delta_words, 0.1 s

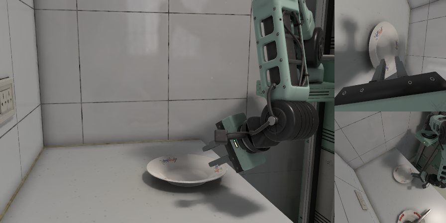R 103 233 706, -50 52 69, -37 -85 37, 26. Camera 1117, 0 18 98, 100 0 0

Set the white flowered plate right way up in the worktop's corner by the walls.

R right 32 down 10 near 32 tipaway 3 ccw 2 tipleft 5
